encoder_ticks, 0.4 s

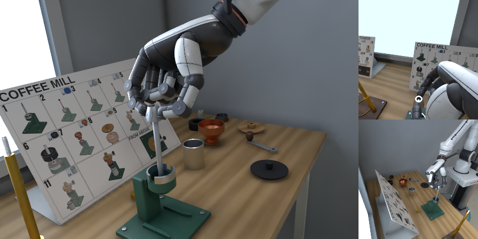R joints -14 2 128 -95 -22 137, 565 265 1005, -3 55 -83, 100 5 0, 11, tips 23 43 155, 25 86 157, 9 64 90, -14 61 79, -31 60 72. Torso joints 507. Base. Camera 230 577 1168, 62 -70 -35, -77 -64 -8
1884,2076,3508,967,1803,3611,11,23,43,155,25,86,157,9,64,90,-14,61,79,-31,60,72,507,0,0,2048

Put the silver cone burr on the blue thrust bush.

1885,2084,3508,988,1799,3585,0,25,52,151,26,78,153,9,63,90,-15,61,79,-30,59,72,507,0,0,2048
